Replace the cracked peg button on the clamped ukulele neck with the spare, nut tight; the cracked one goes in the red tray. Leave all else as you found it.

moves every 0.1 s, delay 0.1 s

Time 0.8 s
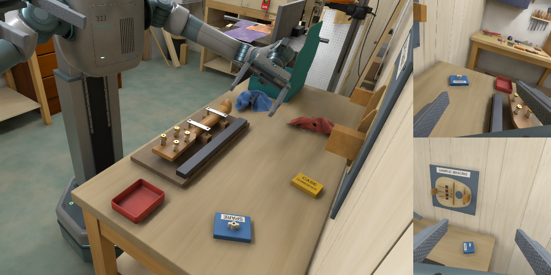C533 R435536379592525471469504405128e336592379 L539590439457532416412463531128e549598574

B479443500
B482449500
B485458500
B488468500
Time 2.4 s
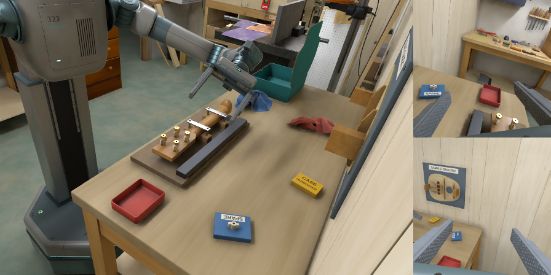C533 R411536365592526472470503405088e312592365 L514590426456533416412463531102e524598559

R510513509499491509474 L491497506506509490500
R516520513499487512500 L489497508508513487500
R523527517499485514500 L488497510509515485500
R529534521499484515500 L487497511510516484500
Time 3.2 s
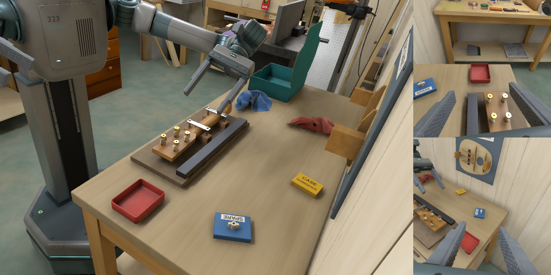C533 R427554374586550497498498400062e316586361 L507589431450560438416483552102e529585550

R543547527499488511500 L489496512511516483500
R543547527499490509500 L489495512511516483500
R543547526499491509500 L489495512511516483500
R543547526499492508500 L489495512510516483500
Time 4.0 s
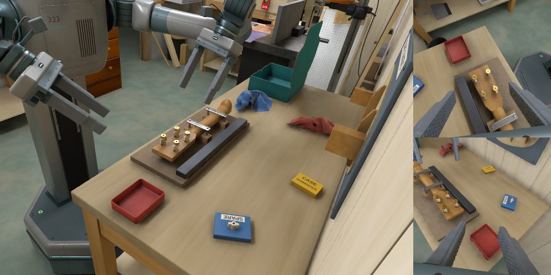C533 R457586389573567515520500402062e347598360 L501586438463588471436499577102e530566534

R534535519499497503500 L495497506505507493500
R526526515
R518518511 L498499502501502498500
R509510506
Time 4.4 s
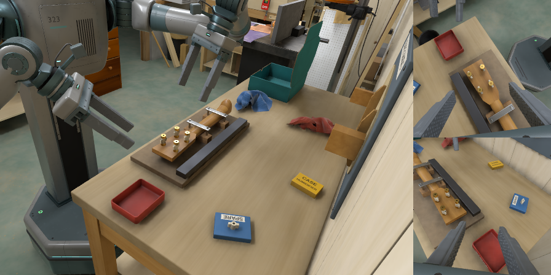C533 R469598395570569517523500403062e359606365 L500586440469593479443500582102e530561529

R503504504500500500500
hold
hold
L500499501
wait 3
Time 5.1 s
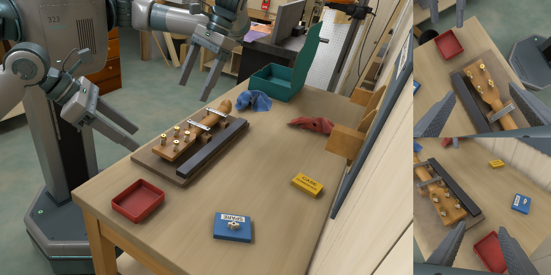C533 R470600396570570517523500403062e360607365 L500586439469593479443500582102e530561529

R499498501 L499498502
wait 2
L494505499500505497477
L489513495501511493460
L479525488502519487471e495495475
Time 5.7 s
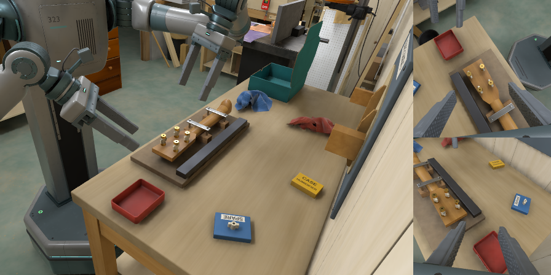C533 R470599396570569517523500403062e360607365 L500586440470593479444500583085e530561529

Re502503502 L471535482504526482473e492488463
L466543478507530479500e488488452
L464547478508532479492e483483445
L469546481508532482500e483488451
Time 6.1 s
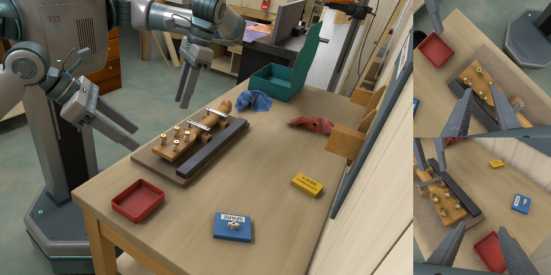C533 R469599396570570517523500403062e360607365 L490598434485598490472505596027e525557514

Re503502501 L476541486506532486500e484497459
L485532492504528491500
R500498502 L493522497502522496500
L498512500500513498500
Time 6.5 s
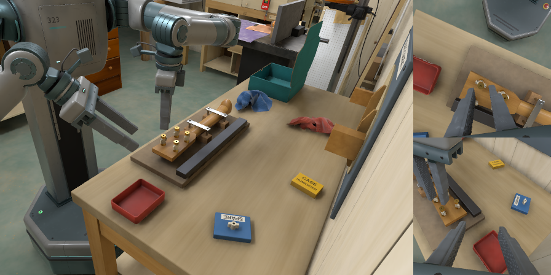C533 R469599395570569517523500403062e361607365 L482611429499600500507500600027e521557504

L499505502500506500500
hold
hold
hold
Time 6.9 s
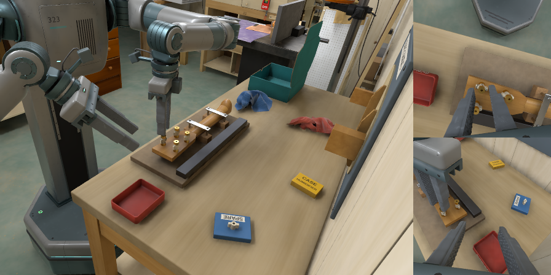C533 R469599396570569517523500403062e361607366 L482614429500600500515500599027e521558504

L500502500
L501505500
L501510500
L501513500
L500512501
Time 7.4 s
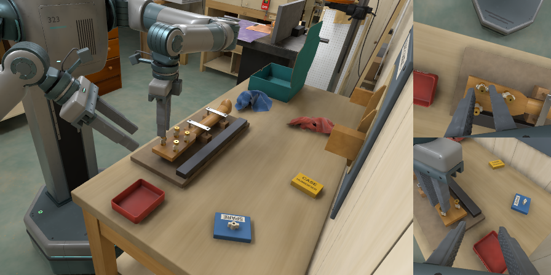C533 R469599396570569517523500403062e361607366 L482615429500600500515500599027e521559504

L500509501
L500505502
hold
hold
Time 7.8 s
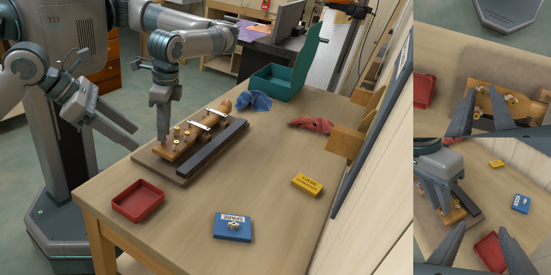C533 R469599396570569517523500403062e361607366 L482619429500600500515500599027e521561504

L500499501500501499473
hold
hold
L499499501499500500500
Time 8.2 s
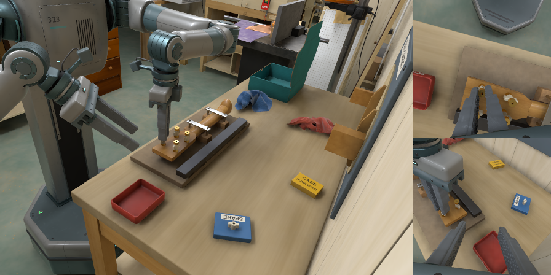C533 R469599396570569517523500403062e361607366 L482619429500600500516500599013e521561504

hold
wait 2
L499499501500478500500
L499499501500455500500
L499499501500437500500
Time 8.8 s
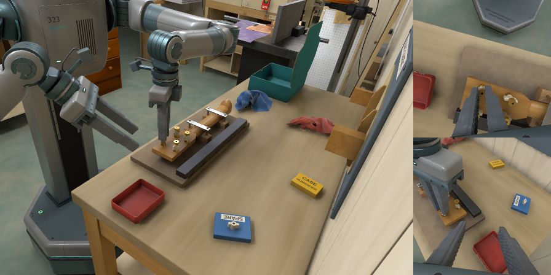C533 R469599396570569517523500403062e361607366 L482619429500600500505500600013e521561504

L499499501500432500500
L499499500500430500500
L499499500499430500500
L499499500499429500500
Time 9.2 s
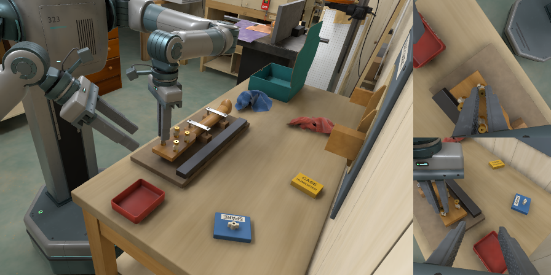C533 R469599396570569517523500403062e361607366 L482619429500600500434500575013e521562503

L500499500499430500500
L500499500499429500500
L500499500499430500500
L500499500499429500500
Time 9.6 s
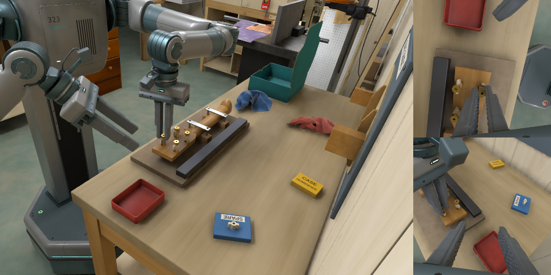C533 R469599396570569517523500403062e361607366 L482619429500600500401500514013e521562504

L500499500499429500500
L500499500499429500500
L500499500499430500500
L500499500500430500500
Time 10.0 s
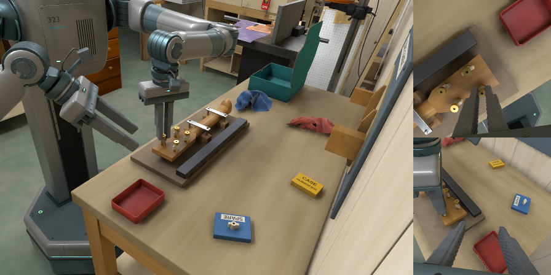C533 R469599396570569517523500403062e361607366 L482619429500600500421500438013e521563504

L500499500500430500500
L500499500500429500500
L501499500500429500500
L501499501500429500500
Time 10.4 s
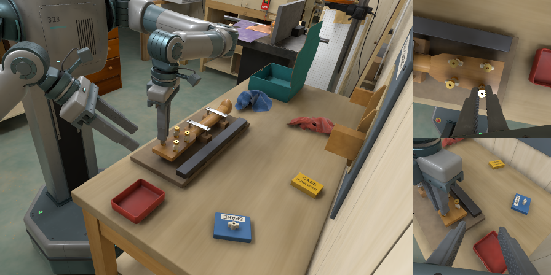C533 R469599396570569517523500403062e361607366 L482619429500600500499500400013e521564503

L501499501500433500510
L501499501500452500509
L500499501500473500500
hold
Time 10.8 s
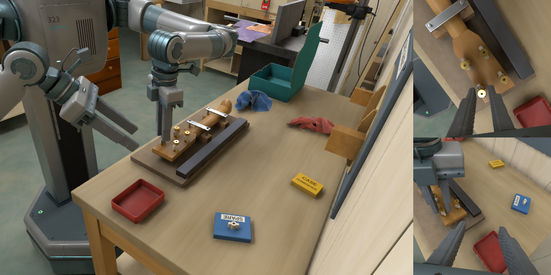C533 R469599396570569517523500403062e361607366 L482619428500600500563500422022e521565503

L499499502500501500500
L500499502500523500500
L500500501500545500500
L500499501500562499500
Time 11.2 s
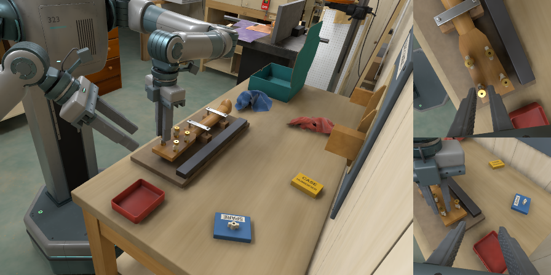C533 R469599396570569517523500403062e361607365 L482619429500600500556500417022e521564503

L499499501500569499500
L499499501499571500500
L500499501500572500500
L500499502500572500500
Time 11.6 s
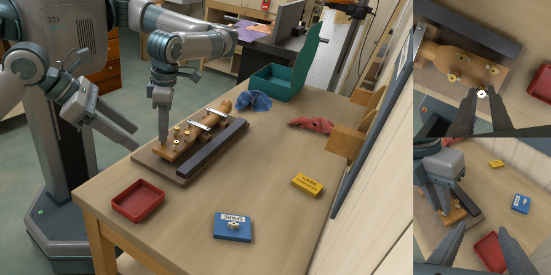C533 R469599396570569517523500403062e361607366 L482619428500600500493500400022e520564503

L500499502500572500500
L499499502500572500500
L500499501500572500500
L500499501500572500500
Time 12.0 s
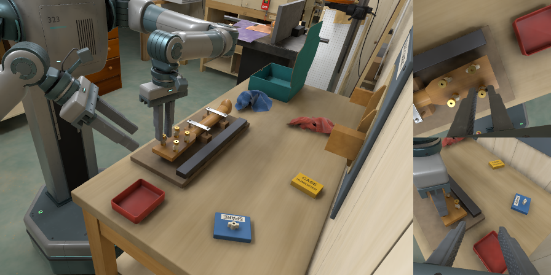C533 R469599396570569517523500403062e361607366 L482619429500600500416500446022e521563503

L500499501500572500500
L499500501500572500500
L499499502500572500500
L499499502500572500500
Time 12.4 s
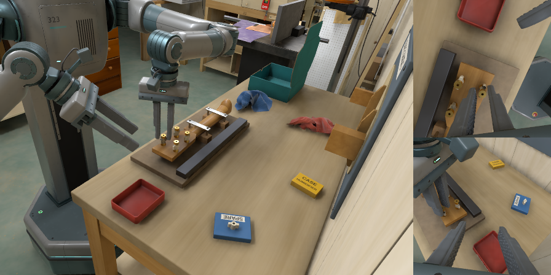C533 R469599396570569517523500403062e361607366 L482619429500600500403500524022e521563503

L500499501500572501500
L500499501500572501500e501497502
L500499501500572500500
L500499501499572500500
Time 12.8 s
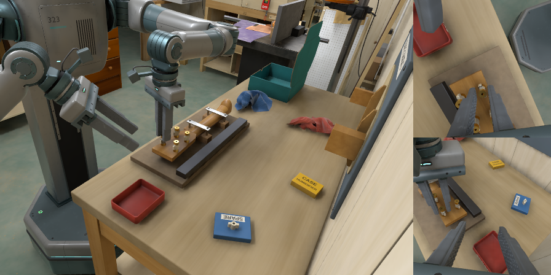C533 R469599396570569517523500403062e361607366 L482619429500600500443500582022e521562503

L500499502500572500500
L500499502500572500500
L500499501500572500500
L499499501500572500500
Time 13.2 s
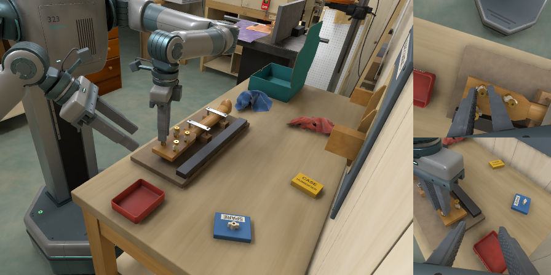C533 R469599396570569517523500403062e361607366 L482619429500600500532500595022e521561504

L499499501500572500500
L499499501500572500500
L500499501499572500500
L500499501499572500500
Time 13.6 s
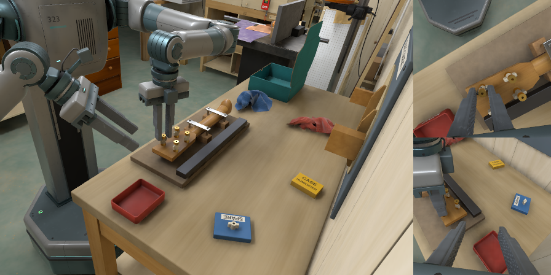C533 R469599396570569517523500403062e361607366 L482619429500600500586500550022e521561504

L500499502499569499500
L500499502500550499500
hold
L500499501500510500500
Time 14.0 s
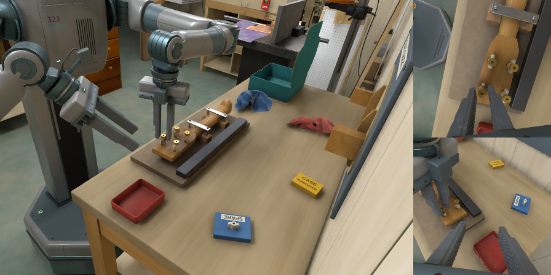C533 R469599396570569517523500403062e361607366 L482619429500600500597500477022e521561504

L499499501500503500478
hold
hold
hold
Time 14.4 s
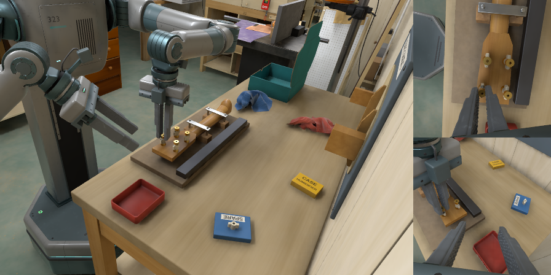C533 R469599396570569517523500403062e361607366 L482619429500600500595500468013e521561504

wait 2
L500499501500477500500
L500499501500454500500
L500499501500436500500
L500499501500430500500
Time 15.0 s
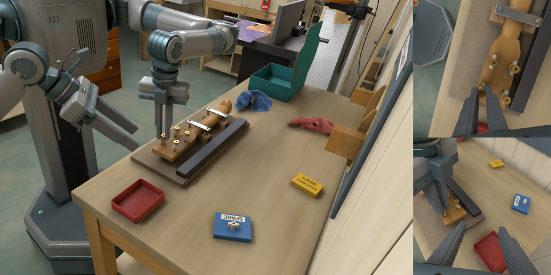C533 R469599396570569517523500403062e361607366 L482619429500600500600500507013e521561504

L500499501500428500500
L500499501500428500500
L500500501500428500500
L500500501500428500500
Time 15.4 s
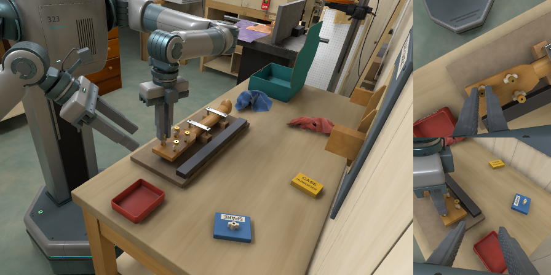C533 R469599396570569517523500403062e361607366 L482619429500600500563500578013e521561504

L499500501500428500500
L499500501500428500500e500500500
L499500501500428500500
L499500501500428500500
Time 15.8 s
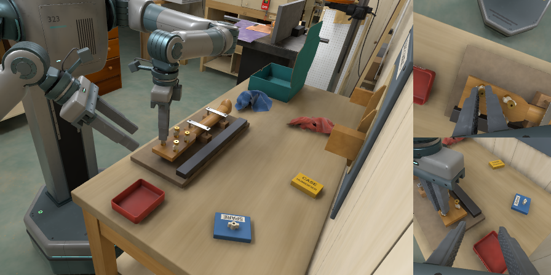C533 R469599396570569517523500403062e361607366 L482619429500600500496500600013e521562504

L499500501500428500500
L499500500500428500500
L499500500500428500500
L500500500499428500500
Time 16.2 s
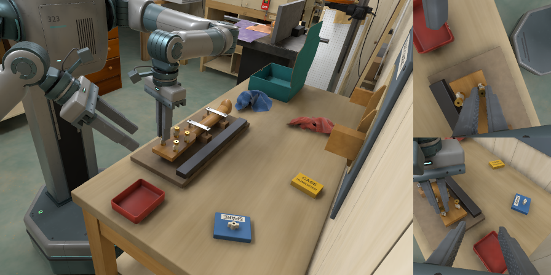C533 R469599396570569517523500403062e361607366 L482619429500600500424500565013e521562504

L500500500499428500500
L500500500499428500500
L500500500499428500500
L500500500499428500500
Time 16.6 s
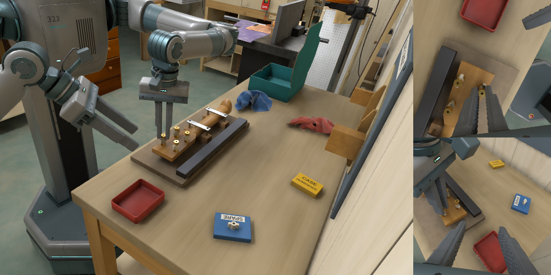C533 R469599396570569517523500403062e361607366 L482619429500600500401500489013e521562504

L500500500500427500500
L500500500500427500500
L500500500500428500500
L500500500500428500500
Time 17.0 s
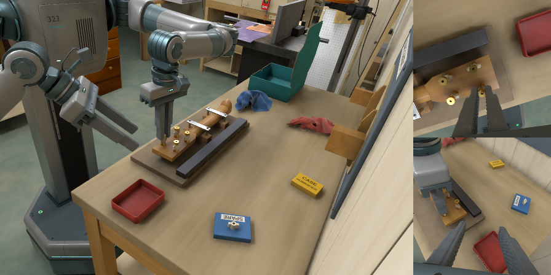C533 R469599396570569517523500403062e361607366 L482619429499600500449500414013e521563504

L500500500500428499500
L501500500500428499500e500500500
L501500501500428500500
L501500501500432500510
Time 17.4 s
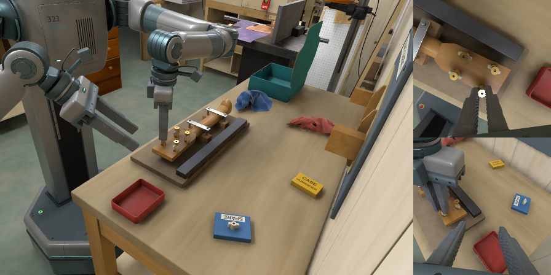C533 R469599396570569517523500403062e361607366 L482619429500600500518500402013e520564503

L501500501500450500509
hold
hold
L499499502500501500500
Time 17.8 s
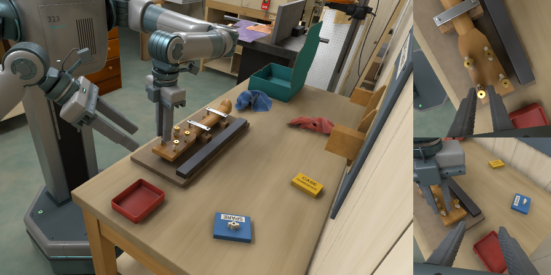C533 R469599396570569517523500403062e361607366 L482619429500600500566500425022e521564504

L499499501500522500500
L499499501500545500500
L500499501499562500500
L500499501499569500500
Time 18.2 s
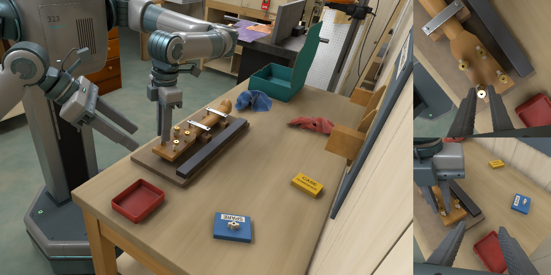C533 R469599396570569517523500403062e361607366 L482619428500600500533500406022e520564503

L500499502499571499500
L499499502500572499500
L499499502500572499500
L499499501500572500500
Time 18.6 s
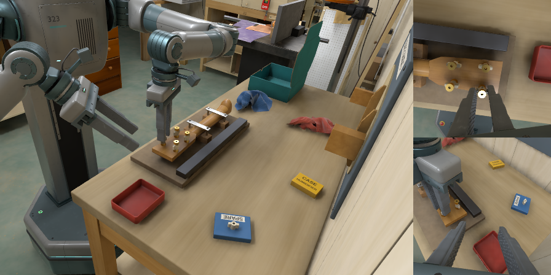C533 R469599396570569517523500403062e361607366 L482619429500600500463500407022e521563504

L500499501500572500500
L500499501500572500500
L500499501500572500500
L500499501500572500500
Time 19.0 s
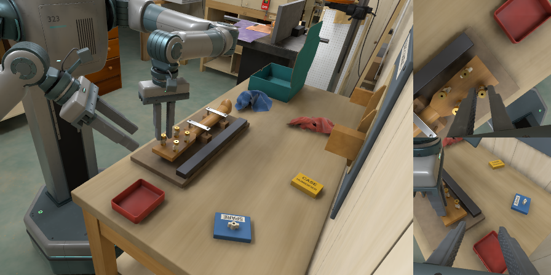C533 R469599396570569517523500403062e361607366 L482619429500600500404500473022e521562503

L499499501500572500500
L499499502500572500500
L499499502500572500500
L500499502500572500500
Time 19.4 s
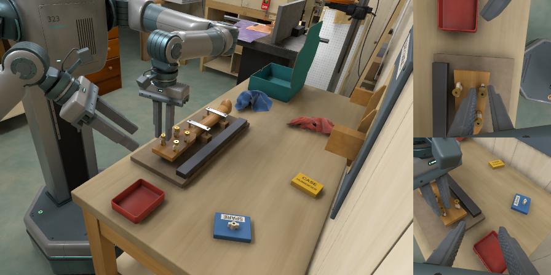C533 R469599396570569517523500403062e361607366 L482619429500600500415500553022e521562504

L500499501500572500500
L500499501500572500500
L500499501500572500500
L500499501500572500500
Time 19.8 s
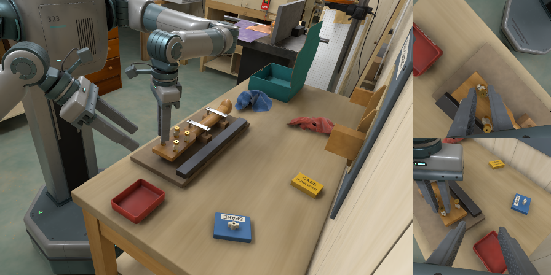C533 R469599396570569517523500403062e361607366 L482619429500600500481500598022e521561504

L500499502500572500500
L500499502500572500500
L499499502500572500500
L499499501500572500500
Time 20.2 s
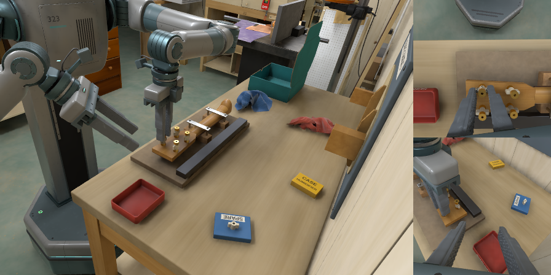C533 R469599396570569517523500403062e361607366 L482619429500600500559500581022e521561504

L499499501500572500500
L500499501500572500500
L500500501500572500500
L500500501500569499500
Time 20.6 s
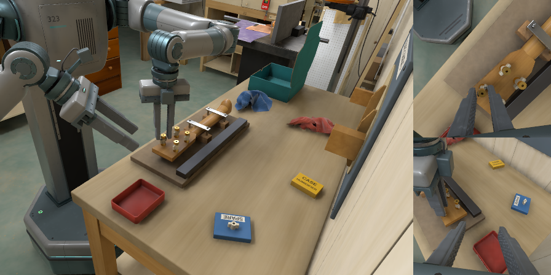C533 R469599396570569517523500403062e361607366 L482619429500600500599500512022e521561504

L500499501499550499500
hold
L500499502500510500500
L500499502500503500478
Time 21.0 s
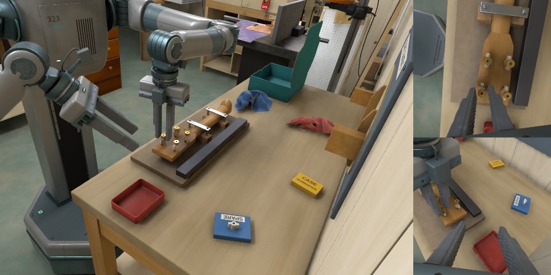C533 R469599396570569517523500403062e361607366 L482619429500600500595500469022e521561504

hold
L499499501500500500500
L500499501
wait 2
L500499501500477500500
